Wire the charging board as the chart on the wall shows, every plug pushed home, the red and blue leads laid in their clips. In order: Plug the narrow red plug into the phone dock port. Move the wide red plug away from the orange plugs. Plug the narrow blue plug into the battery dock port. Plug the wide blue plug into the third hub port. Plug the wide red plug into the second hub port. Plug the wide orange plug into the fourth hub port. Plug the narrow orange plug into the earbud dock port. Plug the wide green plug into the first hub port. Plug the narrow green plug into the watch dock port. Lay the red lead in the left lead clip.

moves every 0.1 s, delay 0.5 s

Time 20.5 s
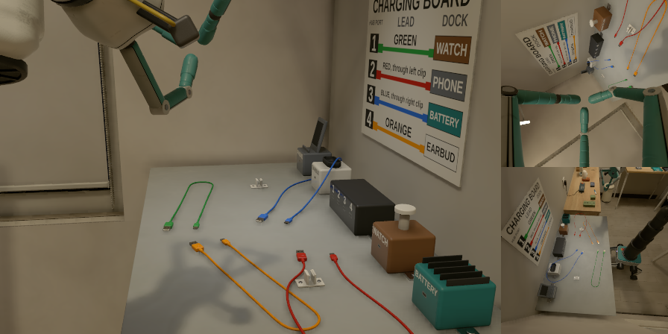C515 R482507388533537587418557507016t500486668i513507667m487507667e398467261

R471539420467483498500
R474530424470485500500
R476523431473487501500
R479516439477489502500
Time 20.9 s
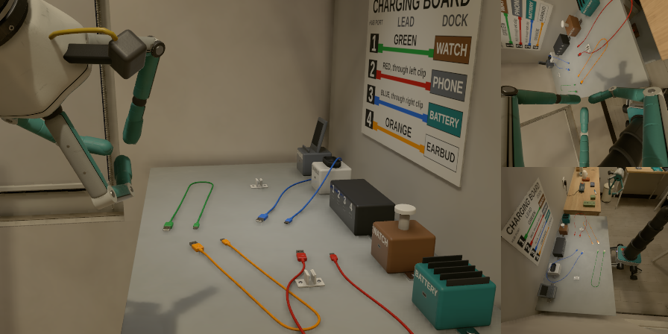C515 R467532363522568570438565456016t500486668i513507667m487507667e386460256

R482511449481491502500
R486507460485494502500
R490504472489496501500
R494501485
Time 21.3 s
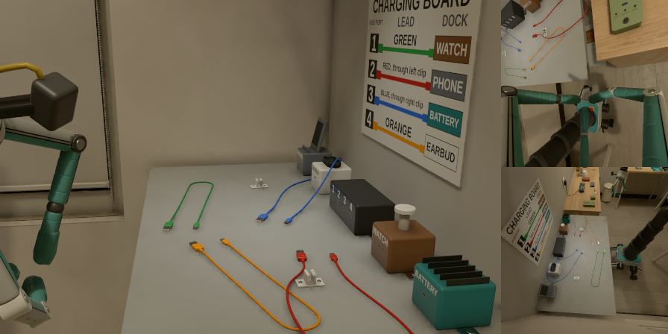C515 R456548334513590543453543423016t500486668i513507667m487507667e378454255

R497500494
hold
hold
hold
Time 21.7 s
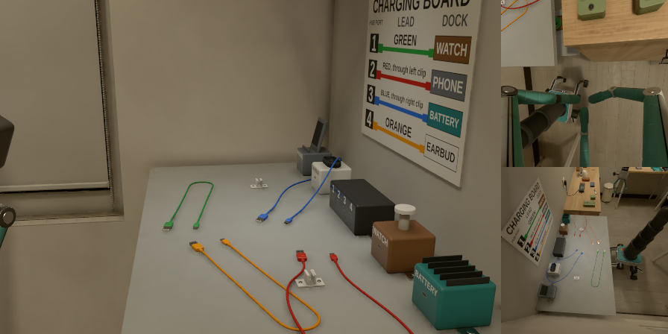C515 R449554313508597522463523410016t500486668i513507667m487507667e373449254

B501501501
B504507505
B510516513
B516526521
B522535527
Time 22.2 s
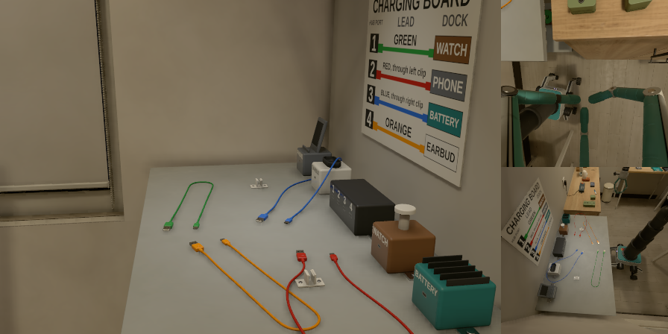C515 R448555308507598517464518408016t500486668i513507667m487507667e373448254

R501497506499499501500 B526543533
B530549539
B533554544
B535558547
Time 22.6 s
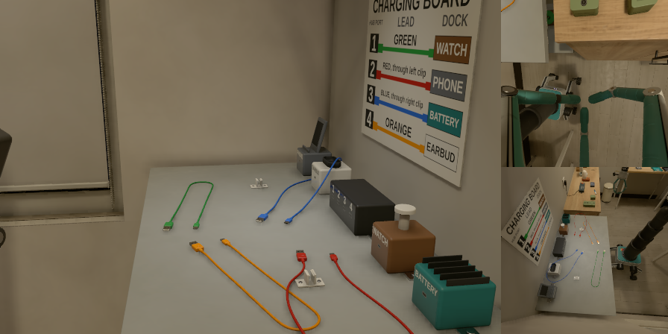C515 R450555311507598517465518408016t500486668i513507667m487507667e377449257

B536560549
B536560549
B536559548
B534557546
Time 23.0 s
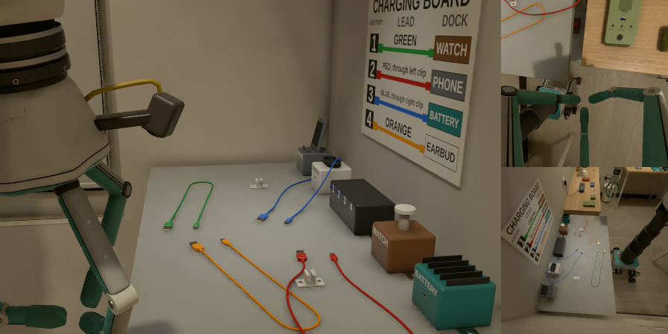C515 R469555337505598517474518405016t500486668i513507667m487507667e401449276

B531552542
B528546537
B524539531
B519531525
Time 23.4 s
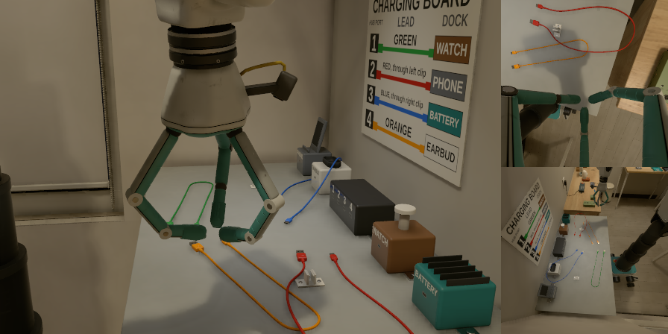C515 R490554378502598517488517402016t500486668i513507667m487507667e431449307

B513521518
B507511510
hold
hold
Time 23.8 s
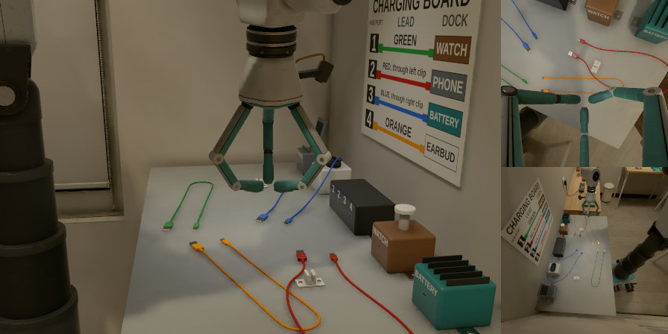C515 R505554416499599517500517401016t500486668i513507667m487507667e454449338

hold
hold
hold
hold
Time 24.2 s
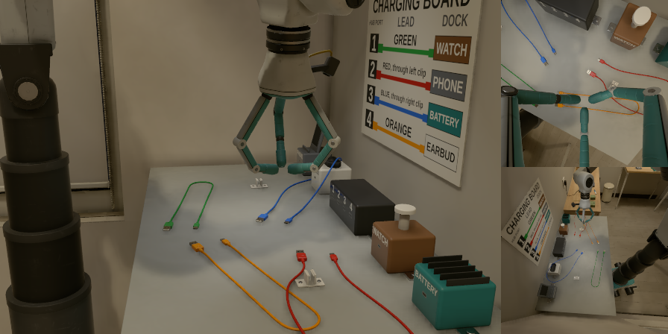C515 R510554433499599517505517402016t500486668i513507667m487507667e463448353

hold
hold
hold
hold
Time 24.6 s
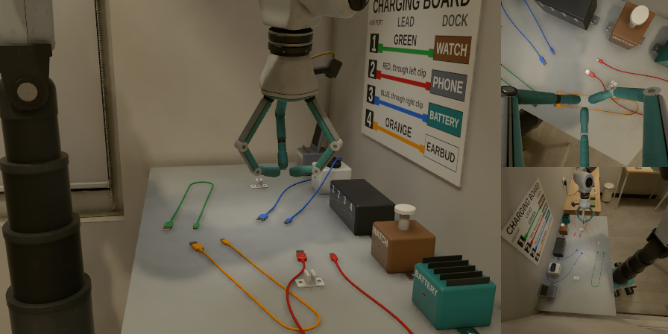C515 R510555432498598518505518402016t500486668i513507667m487507667e463449352

R504503501
R511509502
R523519504500501500500
R534527506
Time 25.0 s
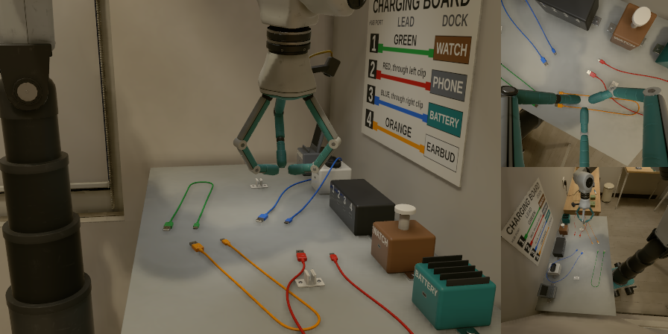C515 R510555433499598517505517402016t500486668i513507667m487507667e464449353

R542534506500502499500
R544537506
R537540505500502499500
R526539504
R514532502
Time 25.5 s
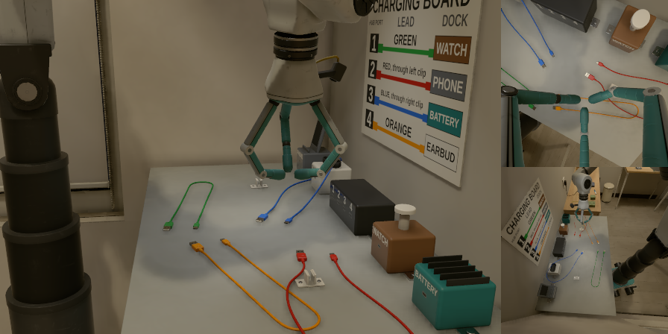C515 R513557433499598517505518402016t500486668i513507667m487507667e466452354

R505521501
R501510501
hold
hold
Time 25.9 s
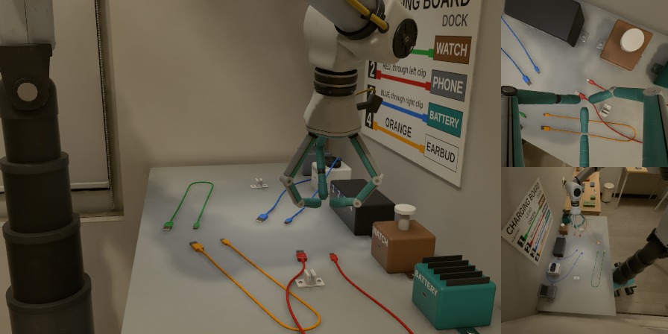C515 R528570435499598518503518402016t500486668i513507667m487507667e475463361

hold
hold
hold
Rt500507506
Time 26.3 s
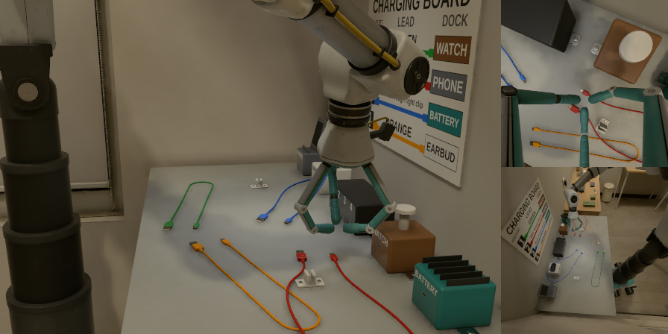C515 R532579435499598518503518402016t500486668i513507667m487507667e478468364

hold
Rt500507506
Rt500507505
Rt500507505
Rt500508505
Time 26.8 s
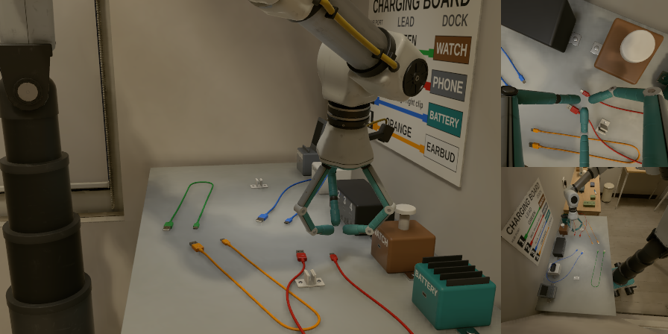C515 R532580435499598518503518402016t500486668i513507667m487507667e478468364

Rt500510501
Rt500513498
Rt500514496
Rt500514495
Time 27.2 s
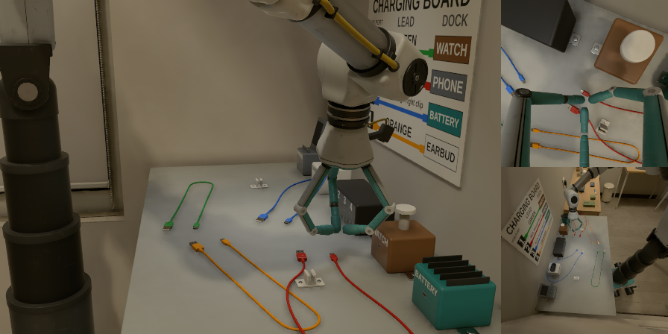C515 R532580435499598518503518402010t500496677i513507667m487507667e478468364

Rt500514494
Rt500514493
Rt500514493
Rt500514493
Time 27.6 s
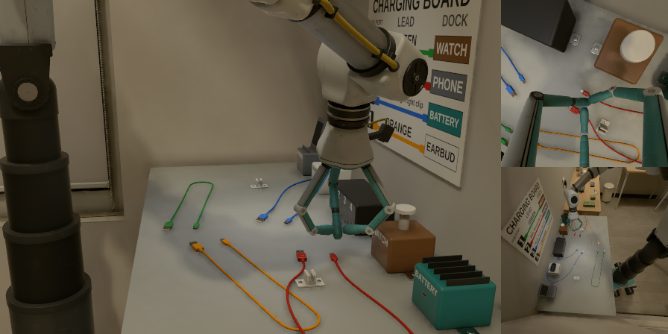C515 R532580435499598518503518402013t500510678i513507667m487507667e478468364

R498501500t500513492
R498504500t500513491
R498510500t500513490
R498514500t500510493
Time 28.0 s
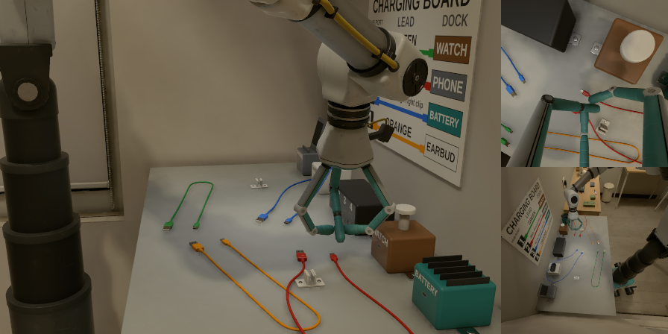C515 R532580435499598518503518402026t500528670i513507667m487507667e478468364

R498518499
R498519499499499499500
R498519500
R498517501
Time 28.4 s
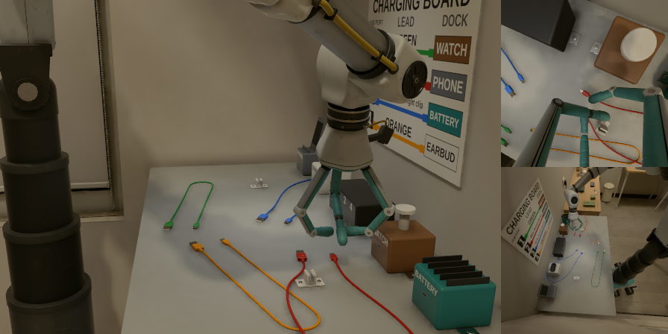C515 R532581435499598518503518402037t500546660i513507667m487507667e478468364

R499513500500500500500
R499508500
hold
hold
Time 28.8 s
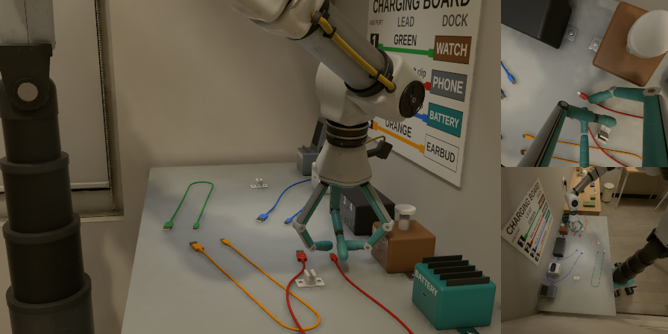C515 R531587435499598517503517402042t500553654i513507667m487507667e478471365

R501501501
hold
hold
R502499502
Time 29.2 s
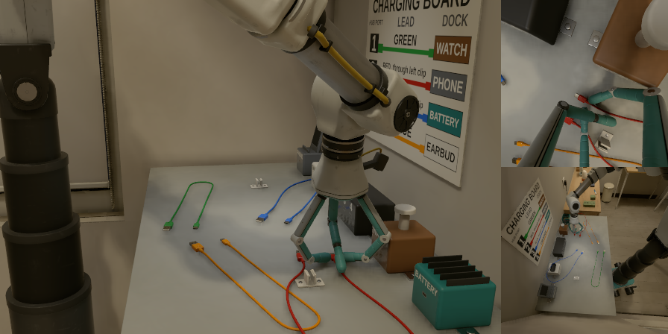C515 R531591435501599517503517401042t500553654i512508667m487507667e479473366

R503499502
hold
R503498502
hold
hold
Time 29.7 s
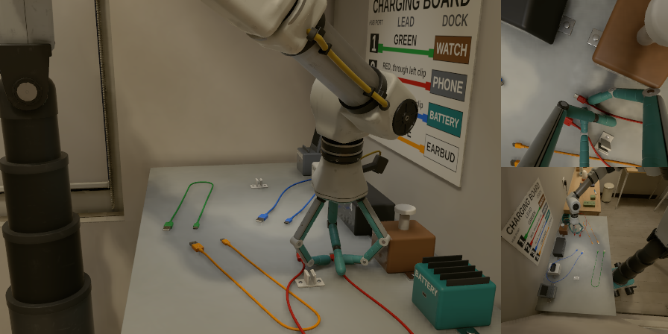C515 R531592435501599517503517402042t500553654i511508667m487507667e479474366

Ri492493505m509495505
Ri492493504m515492492
Ri492493504m516491489
Ri486492494m517492488
Ri483492488m518494488
Rm518496488
Ri484498489m518498488
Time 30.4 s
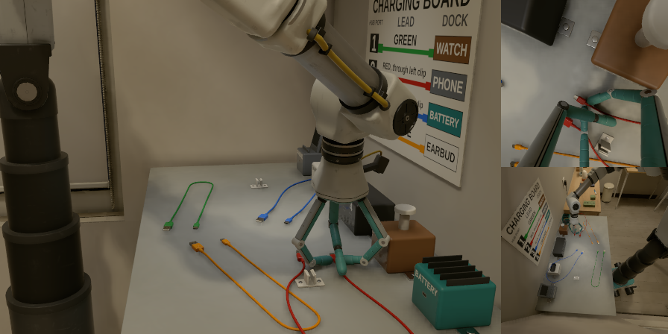C515 R532592435501598517503517402035t500553654i507505670m491505670e479474367

Ri486500493
hold
Ri486501494m517497489
hold
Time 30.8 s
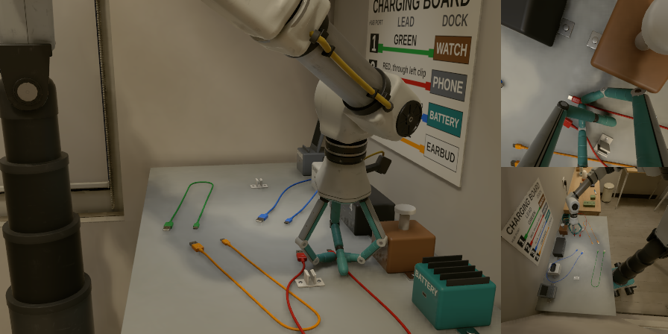C515 R532592435500598517503517402031t500554654i505497669m493499667e479474367

hold
R500496501t500467511i502507500m502504501
R500493501t500435515i508511500m497508501
R500491501t500440511i512514499m493510500
R501489500t500465501i511513498m493508499
R503486501t500484501i508512498m497503499
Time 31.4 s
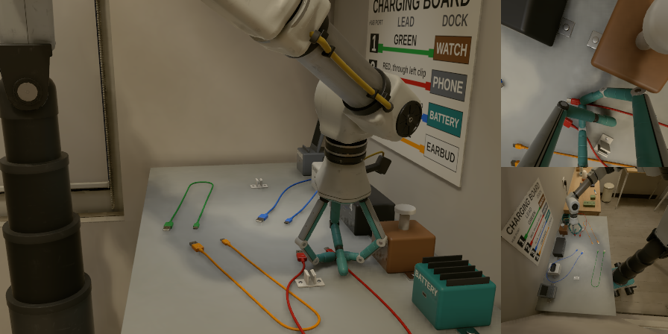C515 R532592435500598517503517402031t500553654i504496667m493499667e479474367

R502484501t500496500i507506500m500498500
R501482501t500499501i505501501
R500478500i502499501
R499477500i499496501
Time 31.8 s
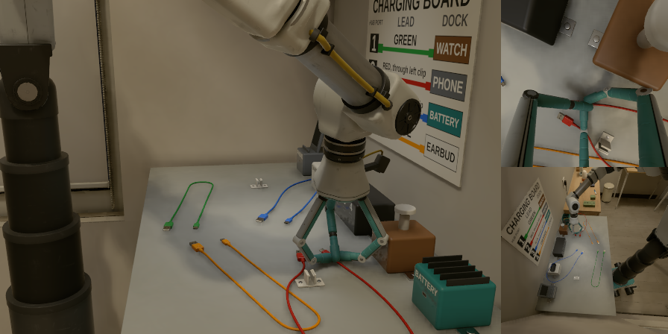C515 R531592435500598517503517402002t500500666i510502668m489506668e479474367

R499477500i496495501
R498484501i495495501
hold
Ri498498500
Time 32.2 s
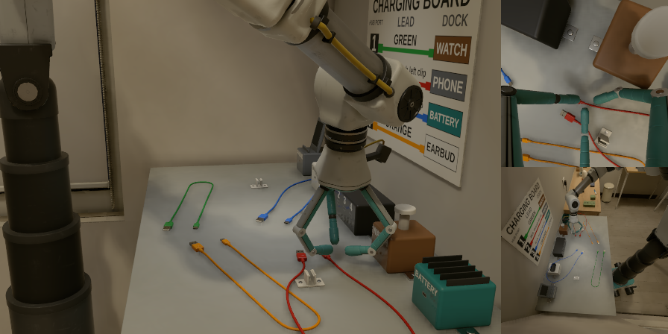C515 R532587435500598517503517402023t500485668i517515666m487508667e479472366

hold
hold
Rt500507506
hold
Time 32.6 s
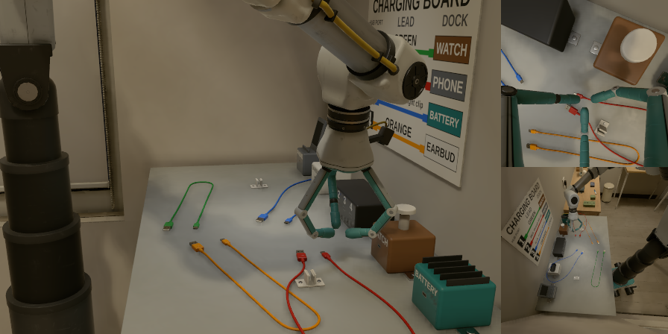C515 R532580435500598517503517402019t500485668i515509668m487507667e478469364

Rt500507506
Rt500507505
Rt500507505
Rt500507505
Rt500510502
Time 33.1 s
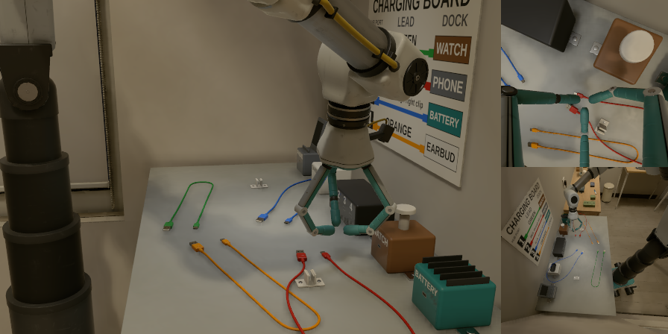C515 R532580435500598517503517402016t500486669i513508668m487507667e478468364

Rt500512499
Rt500514496
Rt500515495
Rt500515494
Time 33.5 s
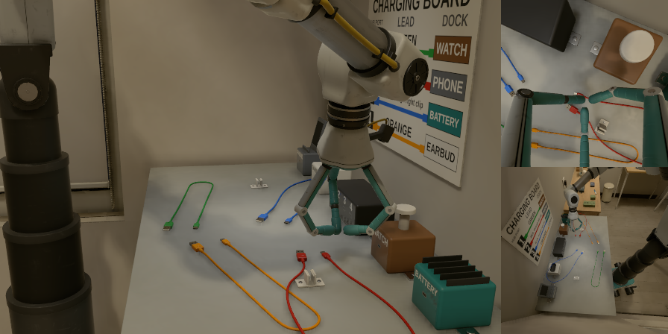C515 R532580435499598517503517402009t500497678i513508668m487507667e478468364

Rt500514493
Rt500514492
Rt500514492
R498500501t500513493
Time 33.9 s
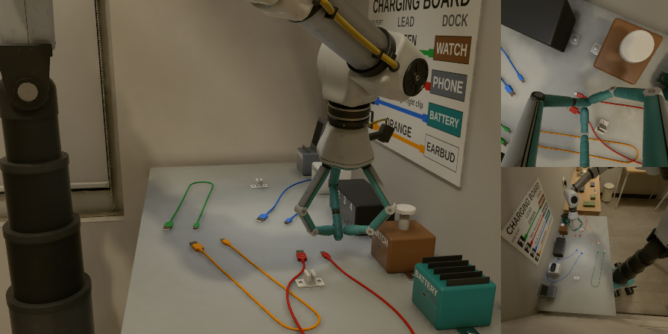C515 R532580435499598517503517402014t500511678i513508668m487507667e478468364

R498502502t500513492
R496507503t500513491
R494510503t500511492
R493513503t500506495
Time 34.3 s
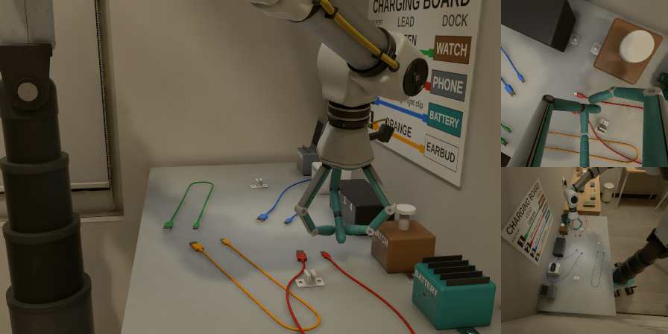C515 R532580435499598517503517402027t500530670i513508668m487507667e478468364

R493514504
R493516504500501500500
R494516503
R496515502
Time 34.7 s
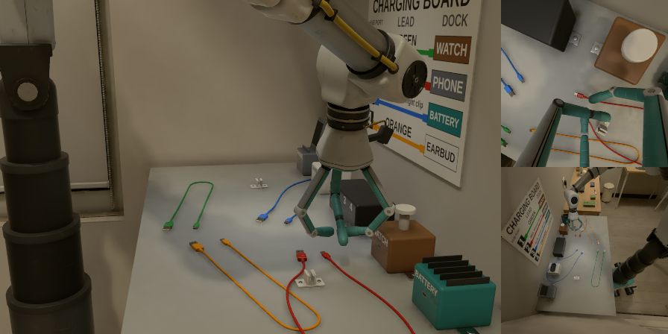C515 R532581435499598517503517402038t500547659i513508668m487507667e478469364

R498513501
R498510501
R499507501
hold
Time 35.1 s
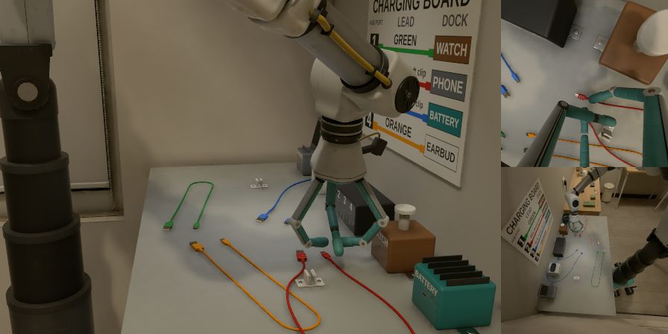C515 R530586436499599517503517402042t500553654i513508668m487507667e478471365

hold
hold
Ri491495504m509495504
hold
